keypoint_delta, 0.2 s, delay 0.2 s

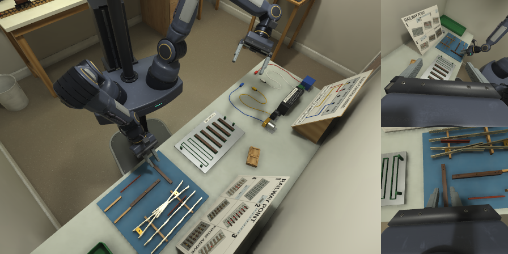R -96 943 431, 45 78 -43, -69 0 -73, 27. L 278 608 713, -37 52 -77, -93 -20 30, 110. Base. Camera 1015, 6 83 55, 100 -7 0

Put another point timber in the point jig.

R510510491 B500500500
